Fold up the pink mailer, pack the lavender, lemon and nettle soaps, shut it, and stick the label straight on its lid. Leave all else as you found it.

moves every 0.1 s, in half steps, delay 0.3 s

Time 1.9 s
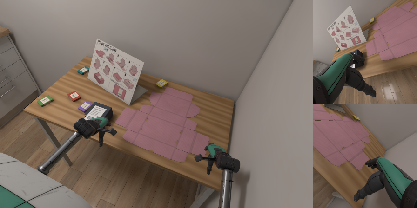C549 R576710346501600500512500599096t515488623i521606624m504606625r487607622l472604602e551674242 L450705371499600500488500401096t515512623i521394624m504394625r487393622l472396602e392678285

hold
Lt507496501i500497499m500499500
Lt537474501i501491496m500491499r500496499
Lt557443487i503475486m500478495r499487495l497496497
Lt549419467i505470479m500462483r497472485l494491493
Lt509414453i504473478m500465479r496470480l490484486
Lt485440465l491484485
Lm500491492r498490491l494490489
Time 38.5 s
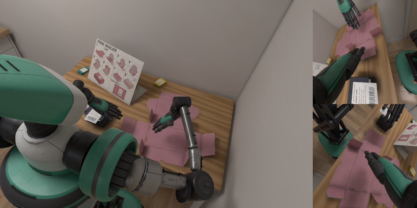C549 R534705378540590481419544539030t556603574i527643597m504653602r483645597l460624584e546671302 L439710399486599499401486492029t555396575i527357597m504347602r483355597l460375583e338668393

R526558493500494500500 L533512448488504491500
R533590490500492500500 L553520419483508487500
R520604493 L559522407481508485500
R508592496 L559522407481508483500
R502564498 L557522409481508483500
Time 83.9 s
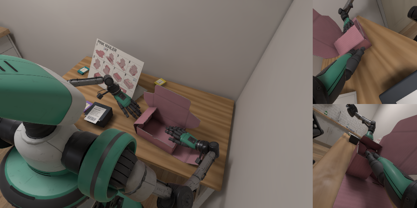C549 R544737379455587519434453558029t554604574i527643597m505653602r482645597l460623585e532689297 L464728426494600503410493544031t556396575i526358599m504343598r483355597l460377585e371667407

Lt446585532m502531512r507576453l517572471
Rt501499501 Lt449558513i499513506m501521505r503535454l506542460
Lt465530500m500511502l507510471
Lt487512497r500501493l504500489
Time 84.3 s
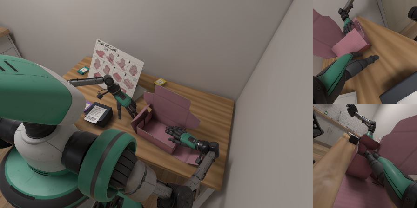C549 R544737379455587519434453558029t555604574i527643597m505653602r482645597l460623585e532688297 L464727426494600503410493544069t564467619i524385620m506380623r488443606l473437600e371667407

Lt492505498m500501500r500500495
Rt500499501 Ll501500498
Lm500498500l500500499
Lm500498500
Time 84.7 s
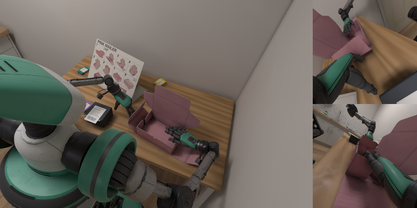C549 R544737379455587519434453558029t555604574i527643597m505653602r482645597l460623585e533688297 L464728426494600503410493544096t518511624i524394624m506396626r490460569l479461561e371667407

L508502500498500498500t500490502i500509502m500505500
Rt502499502 L516504499494500492500t500485502i500515502m500511500
L524506499493500486500t500484501i500515501m500511500
Rt501499501 L528506500491500483500t500488500i500511500m500511500
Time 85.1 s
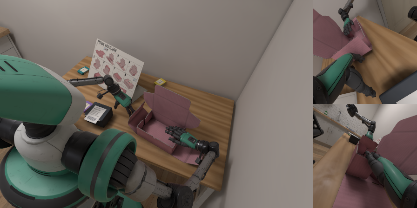C549 R544737379455587519434453558029t553604574i527643597m505653602r482645597l460623585e532688297 L464728426495600503410494544096t515510623i524396625m506396626r490460566l478461560e371667407

Rt502498501 L528506500491500483500t500490500i500510500m500512500
L530506500491500483500t500488500i500511500m500512500
Rt502498501 L528504498491500483500t500488500i500511500m500512500
Rt504498501l498494506 L524502493493500484500i500506500m500505500
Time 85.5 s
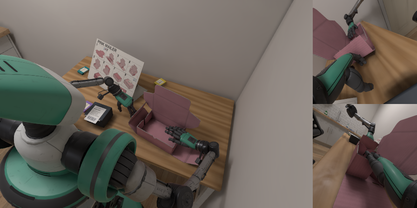C549 R544737379455587519434453558029t554604574i527643597m505653602r482645597l460623585e532689297 L469728425506600497410507544063t515492625i524414626m506414626r490460566l478461560e373670405

L523500491493500484500t500498500i500505500m500504500
Rt505498501 L523500491491500485500i500502500
Rt503498501l499495506 L523500491491500485500t501492499i500506499m500505499r500500498l500500499
Rt500499502 L523498491493500484500t501482496i499510498m500508498r500500497l501500497
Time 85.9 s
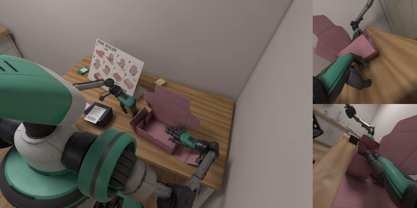C549 R544736379455587519434453558030t556604574i527643597m505653602r482645597l460622586e532688297 L474728424519598491412521543040t515481625i524425626m506426625r490460566l478461560e374674403

Rl499495506 L521498491493500484500t500499500i500500499m500498500r500499500l501500500
Rt499499502 L521496491493500486500t499506501i500496501m500493502r500500501
Rt498500501l500493507 L518494493493500486500m500491502r500500502
Rt497500501l500492509 L518494495493500486500m500493501l500500501
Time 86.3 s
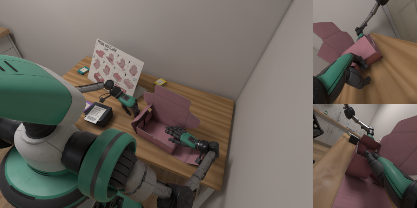C549 R544736379456587519433453558030t557603574i527643597m505653602r482645597l459624584e532688297 L479728421531594485415534541022t516470623i523432624m506434624r490460564l479461558e375678401

Rt497500501l500493507 L518494493493500488500
Rt497501501l499495505 L520494493493500488500
L518496493495500488500
Rt496501500 L512500497496500494500
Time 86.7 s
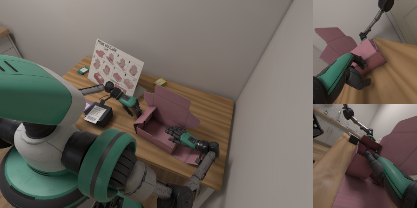C549 R544736379456587520433453558029t553604575i527643597m505653602r482645597l460624584e532689297 L482726419540590480419545539037t515479624i523427626m506427625r490460566l479461560e376681398

Rt498500500l500494507 L510498499496500496500
Rl499495506 L514488497495500490500
Rl499494506 L518480493493500486500m500497501e502506496
Rl499495505 L521476489493500486500
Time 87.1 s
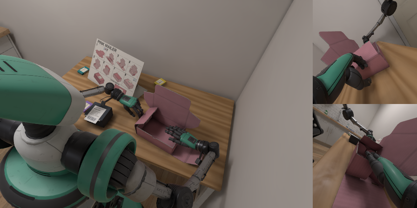C549 R544736379456587521433453557028t551605575i527643597m505653602r482645597l460623585e532689296 L485725418546586478423551537037t515479624i523427626m506426625r490460566l479461560e377683397

Rt499500500l499494506 L523476489495502490500
Rt499500500l500493506 L527480487494502492500m501500500
Rl499494505 L529488488496500496500i501498500m500502500
Rt501500500l499493506 L531498484m500503500
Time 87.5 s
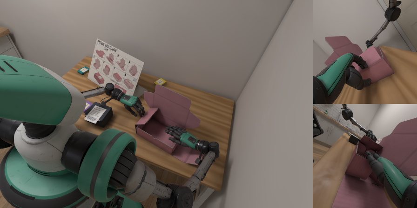C549 R544736379456587521433453558028t551605575i527643597m505653602r482645597l460624585e532689296 L488719415555580474428561535038t515479624i523428626m506424626r490460566l479461560e378685396

Rl499494504 L533506486502500504500
Rl499494505 L531518492504500508500
Rt499500500l499496502 L528526496505500510500m500500499
L526528497505500510500i500501500
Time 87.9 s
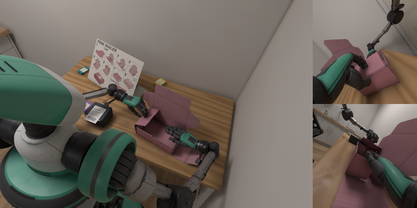C549 R544736379456587521433453558028t551605574i527643597m505653602r482645597l460623586e532689296 L494718412555579473429562534038t515479624i524426626m506427626r490460566l479461560e382685395

Rl499499501 L522526499505498510500
Rt502499502l499500500 L516516501t501498500
Rt503498502l499497504 L510508499500500502500t501498500
Rt502498502l500496505 Lt500493499i499503499m500502500r500500499l500500499
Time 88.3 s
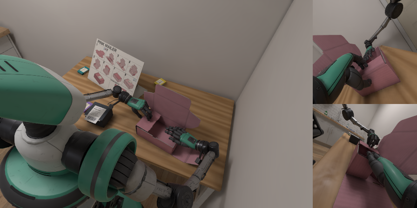C549 R543737379455587518434454559027t548606573i527643597m505653602r482645597l460622584e532689297 L498723412550583476425555536041t515482625i524427626m507426625r490460566l479461560e387684396

Rt502498502l500495506 Lt500490498i499504499r500500497l500500498
Rt502498502 Lt500490499m500502500l501500497
Rl499496506 Lr500500497
Rt502499502l499499503 Lm500502499r500499498l500499498
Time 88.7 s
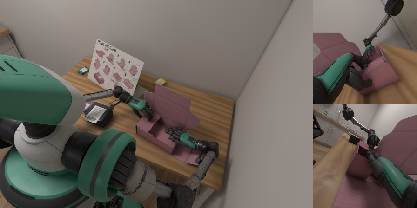C549 R543737379455587518434454559027t549606573i527643597m505653602r482645597l460623584e533689297 L499723412549584476424554536040t515482624i524428625m507427625r490460565l479461559e387684396

Rl499497504 Li500502500r500499498
Rt501499502l500493508 Ll500499499
Lr500499499
Rt500499502
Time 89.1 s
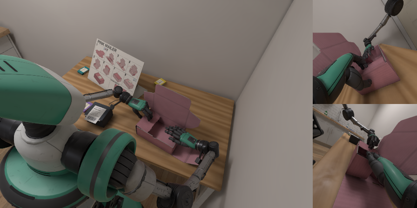C549 R543737379455587519434454559028t550606574i527643597m505653602r482645597l460626582e532689297 L498723412549584476424554536039t515482624i524429625m507428625r490459562l479460556e387684396

Rt502498501l500493507 L510510495505504510500
L514516493513510523500
Rl500493507 L517522491514514529500r500500501l500500501
Rt502499501l499496505 L515524491516514531500t500495499e539460520
Rt501500501l499496505 L513520491518510533500i500502500
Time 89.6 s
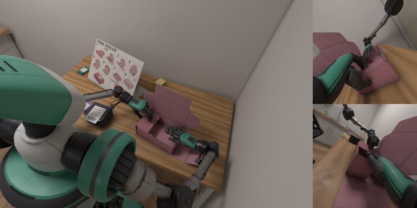C549 R543737379455587519434453559028t550605575i527643597m505653602r482645597l460622586e532689297 L499724412544587478422549539037t515480624i524429625m507428624r490459561l479460555e389681398

L510516493518506533500
Rt501500500 L510514495518502533500t501494499
Rt499500500 L508512496520500533500t501492499m500501500
Rt501499500 L508510496520500533500t501491499i500503499m500503500
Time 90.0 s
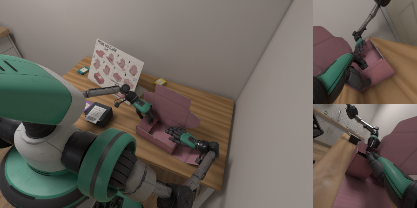C549 R544737379455587519434453558028t551605575i527643597m505653602r482645597l460623585e532688297 L500727411521597487418525551035t514479624i524430625m507429624r490459562l478460556e397673402

Rt500499500 L508512496520500533500t501490499i500504499r500500499l501500499
Rt502499500 L508514496520500533500t501489498i500505499m500503499
Rt501499501 L508516496520500533500t502488498m500503500
L508524496516500529500t502486497i499503500m500504499r500500499l500500499
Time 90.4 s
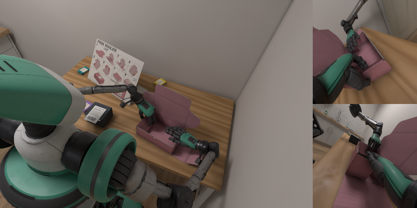C549 R544737379456587519434453558028t550605574i527643597m505653602r482645597l460623585e532688297 L500729410498600501415498553031t514477624i524432625m507431624r490459562l478460556e405665403

L506532496513500523500t502485497i499503500
Rt501500501 L504528498509500515500t502483496m499503499r500500498l500500499
L504518498i500503500m499503500r500499498l500499498
Lr500499498
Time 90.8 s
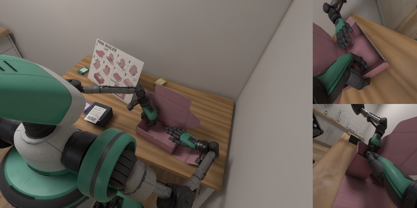C549 R544737379455587519434453558028t550605574i527643597m505653602r482645597l460623585e532688297 L500732411477596514418473551026t514476624i523436624m507434623r490459561l479460555e415661399

Lt501487497i500501500m500502500r499499498l500499498
Rt501499501 Lt501490498i500499500m501500500r499499498l500499498
Lm500499500
Rt502499501 L504516498502500504500t501480495i500503499m500504499
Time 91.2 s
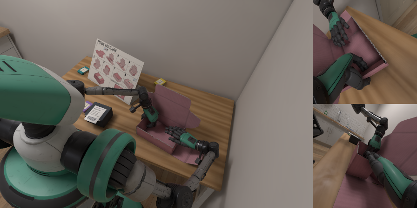C549 R543737379455587519434453558028t551606574i527643597m505653602r482645597l460623585e532688297 L499733411473595517419468550024t514475623i523437624m506435623r490458558l478459553e416661399

L504516498504500506500t502476494i499506499m500506498l501501500
Rt501499501 L504516498504502508500t502476494i499506499m500507498
L506518498504502508500t502476493i499506498m499507497
L506520496502500508500t503476492i499508497
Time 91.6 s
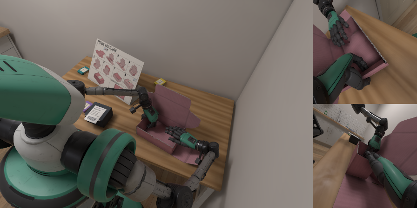C549 R543737379456587519434453558028t553605574i527643597m505653602r482645597l460623585e532688297 L499734411472594518420467549022t514473623i523437624m506435623r490457557l478458552e417661399

Rt502498500 L506518498t503476492m500507497
Rt503498500 L506516498t503476492i499508498m500507498
Rt502499500 L504516496t503475492i499508498
Rt505498501 L504516496t503474491m500507498r500500499l500499500
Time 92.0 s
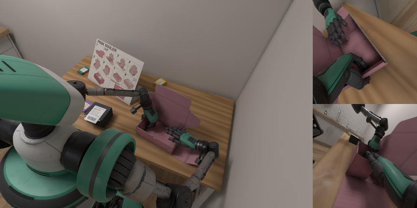C549 R543736379455587519434453559028t552605575i527643597m505653602r482645597l460623585e532688297 L498734411469593519421464549018t515471622i523439623m506437622r490457557l479459552e419661398

Rl500495506 L504516498
Rt502499501 L504516498
L504518498
Rt499500500
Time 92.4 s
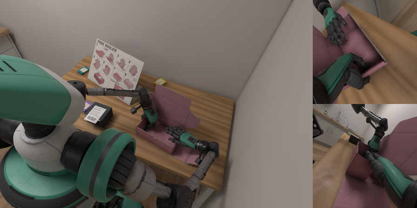C549 R543736379455587519434453559029t554604574i527643597m505653602r482645597l460623585e532688297 L498735412469593519421464549016t515470622i523440623m506439622r490457557l478458552e418661398

Rt498500500l501493508
Rt498500500
Rt501500500
Rl500493508
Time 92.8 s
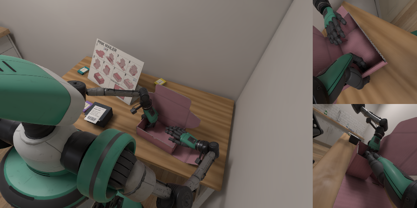C549 R544736379456587520434453558028t551605574i527643597m505653602r482645597l461624584e532688297 L498735412469593519421464549015t515470622i523441623m506439622r490457556l478458551e418661398

Rt501500500
Rt499500500
Rl500491509
Rl500490510 Lt502479493m499505498l500500499
Rt500500501l500492508 Lt501491497i500502499m500502499l500500499
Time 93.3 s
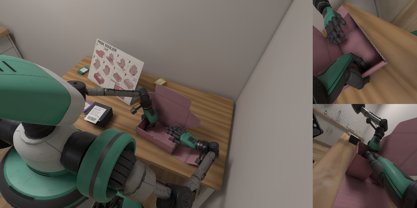C549 R544736379456587520434453558028t551605574i527643597m505653602r482645597l460624584e532688297 L498735412469593519421464549015t515470622i523441623m506439622r490457556l478458551e418661398

Rl499495505 L506518496t500501500i500499500m500499500l500500501
Ll500500501
Rt500499501l499496505 L506516496t500499500i500497501m500497501
Rl500496505 Lt500498500i500497501m500497501
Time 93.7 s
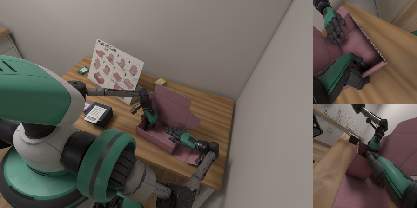C549 R544736379456587520434453558028t551605574i527643597m505653602r482645597l460621587e532689297 L499735411469593519421464549017t515473622i523441623m506440622r490457556l478458551e419661397

Rl500495506 L506514496
Rl500493508 Lt501496500m500499500
Rl500492509 Lt501494500i500499500
Rt500501500l500491509
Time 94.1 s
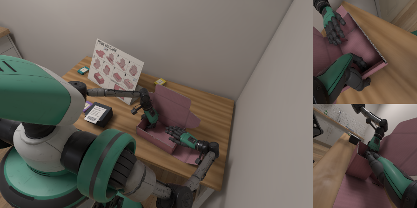C549 R544736379456587520434453558028t550605575i527643597m505653602r482645597l460625583e532689297 L499735411469593519421463549026t514477623i523437624m506436623r490457556l478458552e419661397

Lt501492499
Lt501494500i501494501m500495502r500502505l501502504
Rt498500500l500496504 Lt501496501i501497501m500498502r500502509l501503507
Lt501492500i500502500m500501501r500501506l501502505
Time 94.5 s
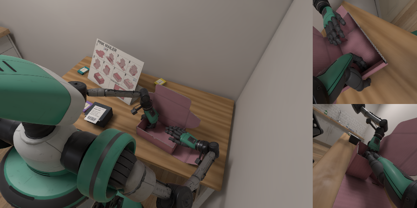C549 R543736379456587520434453558028t552605574i527643597m505653602r482645597l460621587e532689297 L499735411469593519421464549027t515478623i523436624m506436623r490457556l478458552e419661397

Rt499499500 Lt501484498i499507499m500506498r500499500l501500500
Rt501499501l500496504 Lt502480497i499507499m500507498r500500497
Rt501499501l500496504 Lt501485498i500503500m500504499r500500497l501499498
Lt502480495i499506498m500506498r500500497l501499498
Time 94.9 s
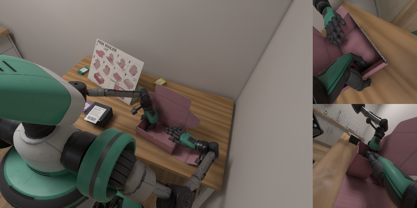C549 R543737379455587519434453558027t550606574i527643597m505653602r482645597l460622586e532689297 L499735411469593519421464549027t515477623i523436624m506435624r490459563l478461557e419661397

Rt499500501l500497504 L506516496t502475492i499509496m499508496l500499498
Li499509497m499508496r500499497l500500498
Rt499500501 L504514496t502476492l500500498
Rl501495506 L504514496r500499498l500499498
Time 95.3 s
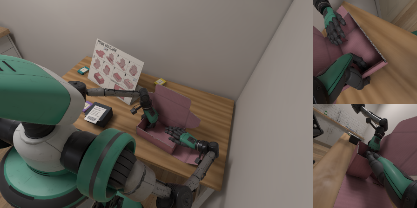C549 R543737379455587519434453559027t550606574i527643597m505653602r482645597l460622585e532688297 L498735412469593519421464549017t516471622i523439623m506438623r490459559l479459554e419661397

Rt499499502 L504514498m500508496r500499498
Ll500499499
hold
Rl499494506
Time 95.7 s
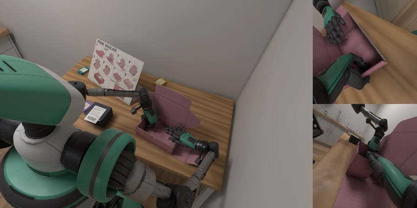C549 R543737379455587519434453559027t549606574i527643597m505653602r482645597l461623584e532689297 L498735412469593519421463549014t515469622i523440623m506439623r490458557l478459552e418661397

hold
Rl499495506
hold
Rt500500501
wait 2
Rt501499500
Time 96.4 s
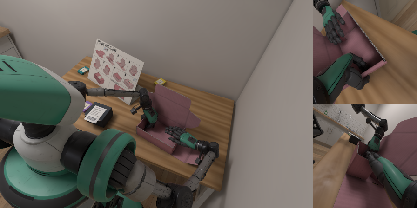C549 R543736379456587520434453558028t550605575i527643597m505653602r482645597l460624584e532688297 L498736412469593520421463549014t515468621i523440623m506439623r490457556l478458551e419661397

Rt501499500
Rt502499500l500493507 L504510498498500498500e496498506
Rt500500501 L504508500496500494500
Rt499500500 L504504500494502494500
Rt499500500l499495506 L504502500492502494500t503477492i499510497m499510496
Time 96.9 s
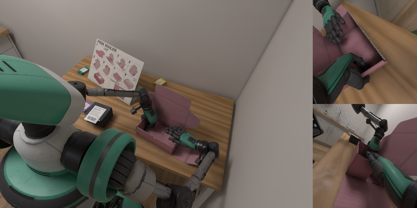C549 R543736379456587520434453558028t550605574i527643597m505653602r482645597l460624584e532689297 L498736412469593520421463549014t515468621i523440623m506439623r490457556l478458551e418661398

Rt500499500 L504502500492500492500t503476492i498513496m499513495
Rt502499501l499495506 L504502502493500490500
Rt501499501 L502502502493500488500t503474490i498513496m500513494
L502500504493498488500
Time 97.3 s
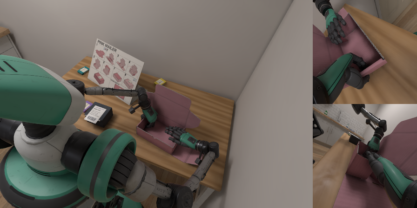C549 R544736379456587520433453558028t550606574i527643597m505653602r482645597l460623585e532689296 L498736412474595516420469551012t515467622i523441624m506440624r490457556l478458551e415662400

Rl500492508 L500502504491498487500t503472488i499509497m500508496
L500502506491498487500t503471488i499508497r500501499
Rl499493507 L498504506491498485500i499507497m499506497
L498504508491498485500i499506497m500504498r500501499
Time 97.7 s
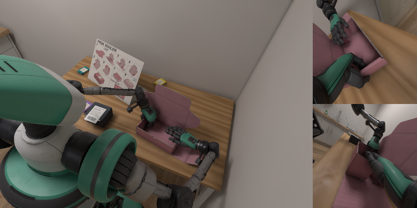C549 R544736379456587520433453558028t550605574i527643597m505653602r482645597l460624584e532689296 L498735412481597512418477552008t515468623i522445623m506445622r490456557l478458551e411664401

hold
Rl498495505 Li500504498r500501499
Lm500502499
Lt503468486
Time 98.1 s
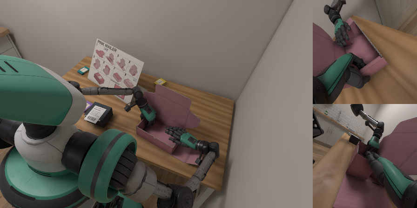C549 R544737379456587519433453558028t550605574i527643597m505653602r482645597l461622586e532689296 L498735411487599509417485554008t515470624i522447623m506447622r490455558l478458551e409665402

hold
hold
R494498498 L498508506496494498500
R492470498490502503500 L500508504498494502500
R474450503494514500500t502500501l499497503 L502508502500496504500t503468486
